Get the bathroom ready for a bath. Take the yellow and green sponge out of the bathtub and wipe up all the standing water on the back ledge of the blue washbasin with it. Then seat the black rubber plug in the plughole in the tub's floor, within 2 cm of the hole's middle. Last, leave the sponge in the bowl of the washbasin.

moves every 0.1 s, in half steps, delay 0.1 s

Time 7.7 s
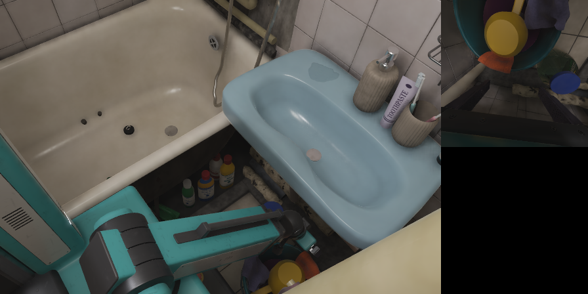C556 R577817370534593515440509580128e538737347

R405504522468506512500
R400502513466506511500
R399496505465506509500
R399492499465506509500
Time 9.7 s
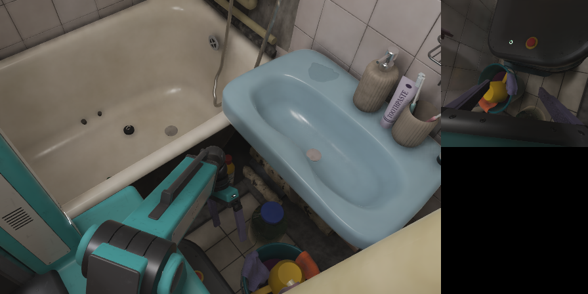C556 R514802369521581445440555558128e492732388

R500454500e500454500
R500444500e500446500
R500444500e501448502
R500450500e501452502
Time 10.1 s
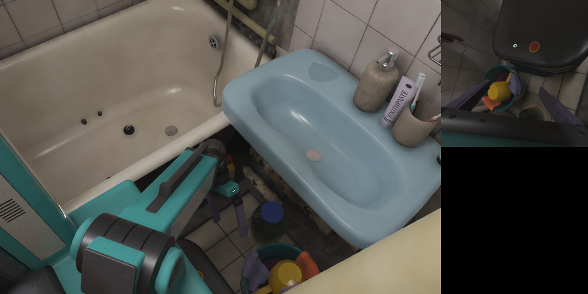C556 R514792369521581445440555558128e492723388

R500454500e501454502
R500454500e500456500
R500456500e500456500
R502466499e500464500
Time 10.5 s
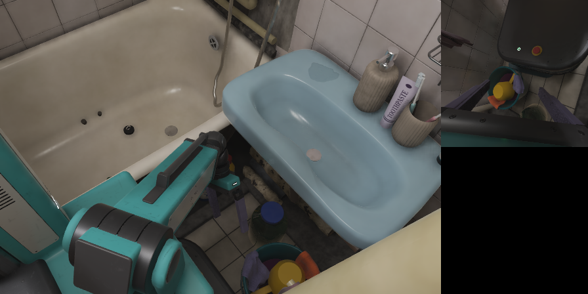C556 R514782369521581445440555558128e492713388

R502482499
R501496502
hold
R500498500
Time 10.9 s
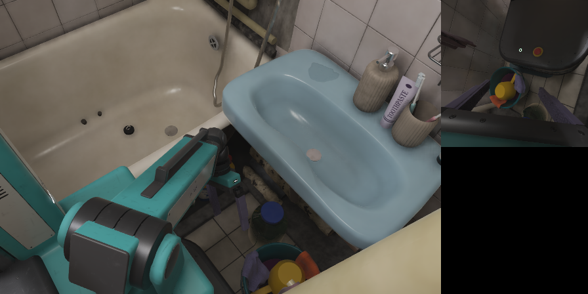C556 R514779369521581445440555558128e492708388

hold
hold
R497472503493498488500
R494442507486498475500
R490418513483500468500
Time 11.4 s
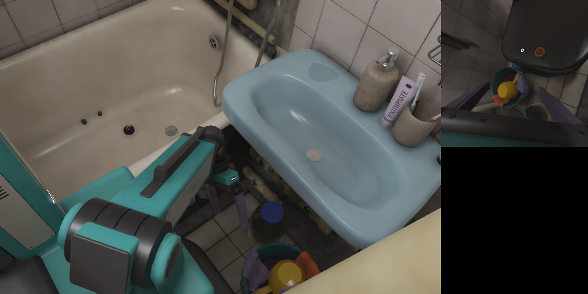C556 R513775369526578443442560556128e491708389

R489404515485504467500
R496396527493506471500
R501396542501508476500
R494406562510508481500
